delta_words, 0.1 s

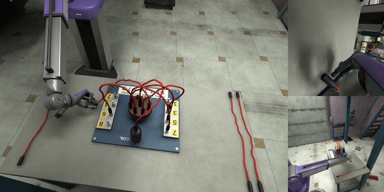R -259 802 502, 77 64 -2, -20 26 94, 27, tips 15 26 122, 23 68 123, 6 69 123, -8 31 78, -18 32 70. Base. Camera 823, 2 82 57, 100 -2 0

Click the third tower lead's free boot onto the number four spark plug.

R right 0 tipaway 0 close 1t500501500i500500500m500499500r500500500l500500500 B500500500
